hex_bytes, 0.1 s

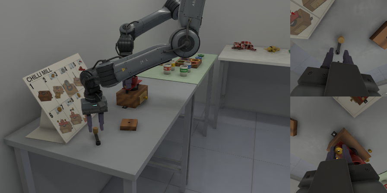R -93 467 1274, 0 100 0, -52 0 85, 24. L -195 519 928, 0 100 0, 95 0 31, 34. Base. Camera 581, 0 38 92, 100 0 0

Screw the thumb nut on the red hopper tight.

8007FF8007F4808AD2FF6800800800800800800A47800800800
